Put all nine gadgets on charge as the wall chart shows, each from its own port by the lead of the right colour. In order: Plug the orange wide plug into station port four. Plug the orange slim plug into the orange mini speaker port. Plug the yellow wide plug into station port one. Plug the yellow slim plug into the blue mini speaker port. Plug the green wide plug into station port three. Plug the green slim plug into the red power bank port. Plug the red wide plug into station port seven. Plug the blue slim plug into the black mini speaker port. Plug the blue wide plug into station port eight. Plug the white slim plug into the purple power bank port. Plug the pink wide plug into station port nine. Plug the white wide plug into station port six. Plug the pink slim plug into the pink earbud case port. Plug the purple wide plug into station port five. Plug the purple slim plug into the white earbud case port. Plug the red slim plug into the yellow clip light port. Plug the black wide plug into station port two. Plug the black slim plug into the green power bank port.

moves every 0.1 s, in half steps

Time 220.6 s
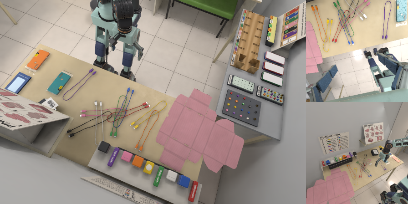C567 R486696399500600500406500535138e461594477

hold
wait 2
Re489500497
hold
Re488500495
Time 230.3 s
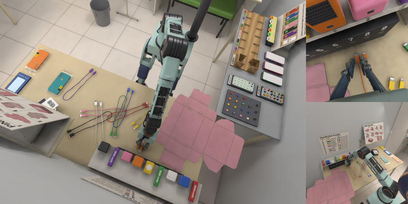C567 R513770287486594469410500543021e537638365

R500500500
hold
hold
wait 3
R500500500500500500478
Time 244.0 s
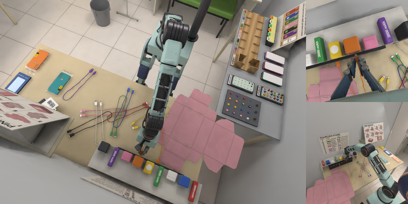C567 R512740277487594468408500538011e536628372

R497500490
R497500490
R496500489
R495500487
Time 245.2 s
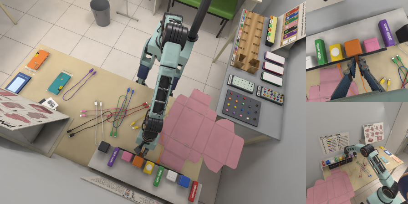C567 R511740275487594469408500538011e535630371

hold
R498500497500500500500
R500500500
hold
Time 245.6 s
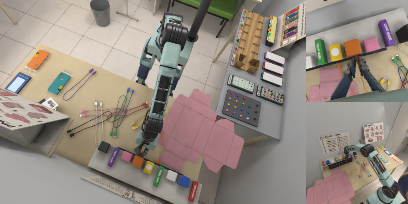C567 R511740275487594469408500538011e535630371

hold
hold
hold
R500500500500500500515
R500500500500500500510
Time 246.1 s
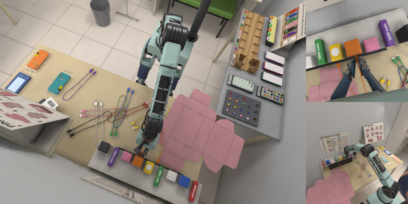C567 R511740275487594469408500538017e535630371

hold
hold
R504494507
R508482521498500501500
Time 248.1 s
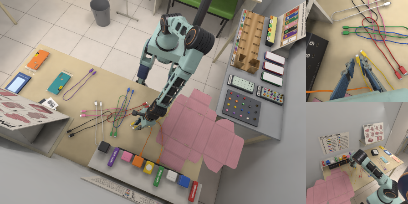C567 R504763317466594493484501599021e560631370

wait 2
R500502500
R500506500
R503508501503500501500
R503508501
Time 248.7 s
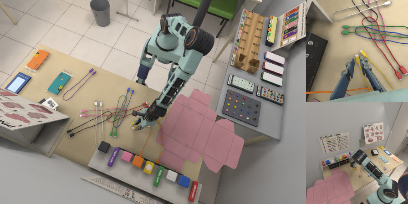C567 R505764317466594494484500599021e561632369

R503508501
R503508501500498500500
R503508501
R503508501
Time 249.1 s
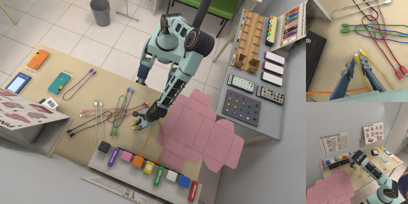C567 R505766317466594494483500599021e561633369

R503508501
R501510502
R500512500
R500512500502500499500
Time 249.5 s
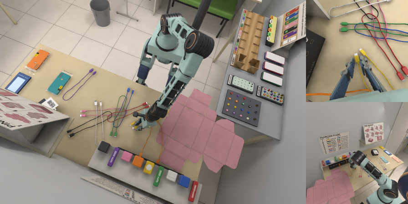C567 R506768318466594494483500599021e561635368

R500510500
R500510500
R500512500
R500512500
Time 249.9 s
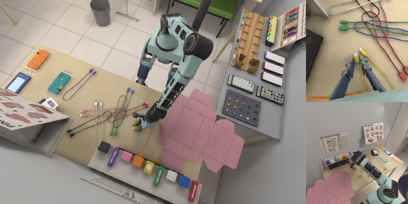C567 R506770317466594495483499599021e561636367

R500500500
hold
hold
hold
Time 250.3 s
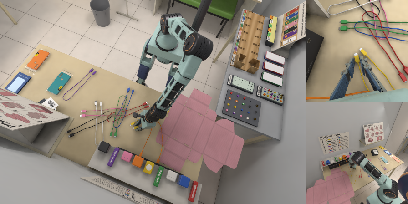C567 R505770317466594495483499599021e561636367

hold
hold
R501500502500500500479
hold
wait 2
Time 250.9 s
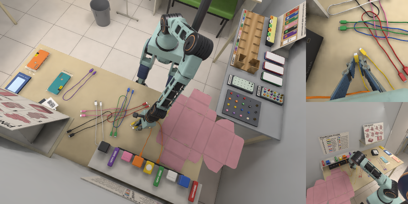C567 R506770318466594495483499599015e561636367

hold
hold
hold
hold
R502476499
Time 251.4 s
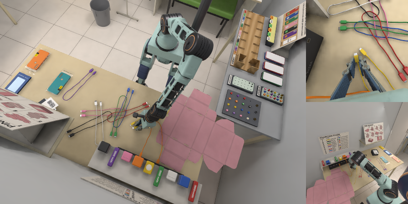C567 R506770318466594495483499599015e561636367

R505446497
R509414492500496500500
R511396491500490500500
R518384487500478500500
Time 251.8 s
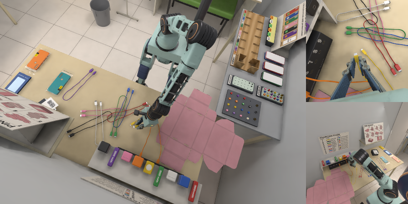C567 R508754316466594493479500598015e562625375

R525384483500468500500
R542398469502464499500
R564418454503464501500
R582458441501464502500
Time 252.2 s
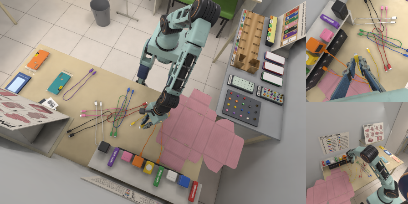C567 R516731310470594485455500589015e561613387

R597492432500462500500
R599520431500462500500
R596534431500464500500
R596542431497462499500
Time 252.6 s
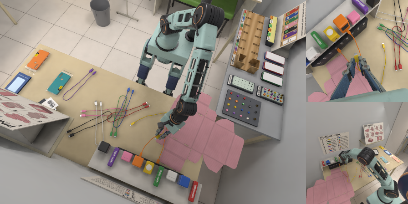C567 R538733296474594478432499573015e566618383

R594546432497462499500
R588550433499462498500
R584558430499462498500
R575564429499466498500
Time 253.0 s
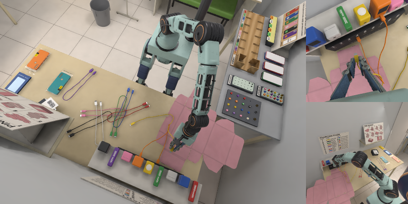C567 R558744281482594471414499551015e569629374

R566566427497472499500
R546556423497484499500
R525544423497492499500
R505524444
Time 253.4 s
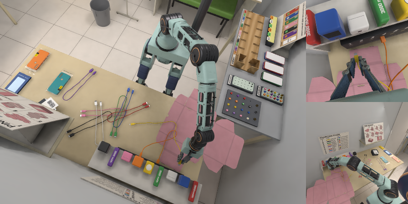C567 R569756265486594469408499539015e570648363

R494510469
R494500482
R494502485
R494502490
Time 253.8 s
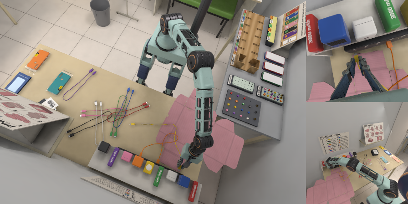C567 R568758260486594468408500538015e568653361

R496502493
R498500497
hold
hold
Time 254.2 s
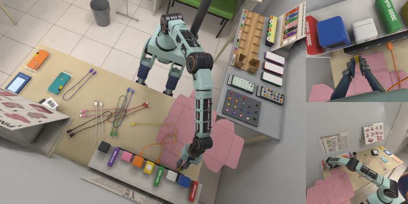C567 R567758259486594468408500539015e568654360

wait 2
R499500498
R497498495501500497500
R496500493
R496500493
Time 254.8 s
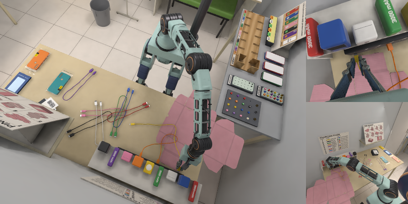C567 R567758258488594468408501539015e567655359

R496502493
R497500490
R495500487
R494500485
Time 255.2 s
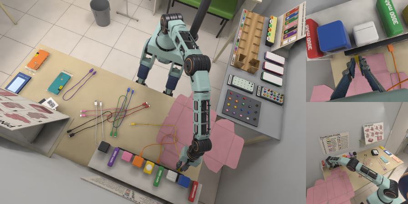C567 R566758257488594469408500539015e566658359

R494500485
R492500482
R491500480
R492500482
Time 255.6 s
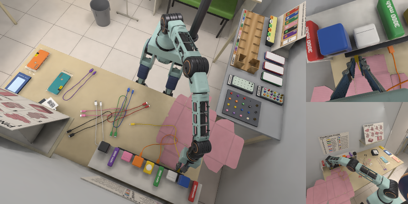C567 R566758256488595470408500539015e565660358

R499502498500500500500
R499502498498500501500
hold
R499502498498500501500
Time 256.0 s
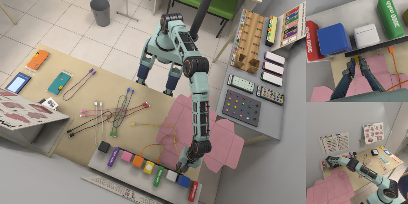C567 R566758256488595470408500539015e565659358

hold
hold
R498500497500500500515
R498500497498500501507
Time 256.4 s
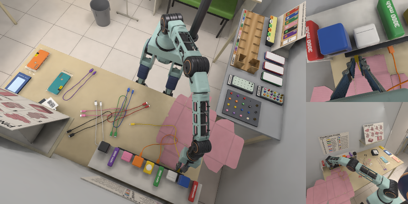C567 R566758256488594469408500538016e565659358

R499500498
hold
hold
R503486512
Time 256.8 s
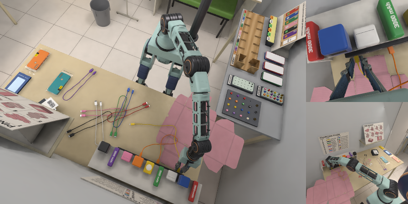C567 R565758255487594469408500538022e565659358

R505466529
R499442554500506500500
R483430575500514500500
R468430588500524500500
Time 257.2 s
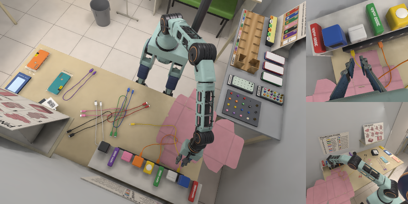C567 R565747266486594469409501542022e568641366

R454432596500536500500
R439444595502542499500
R426456591502544499500
R415474584503544501500
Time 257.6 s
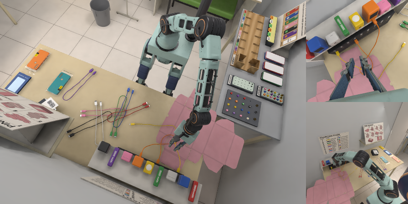C567 R552735286478594473425502566022e569622379

R403486579503546501500
R395496574503546501500
R395500570503544501500
R395500570501544502500
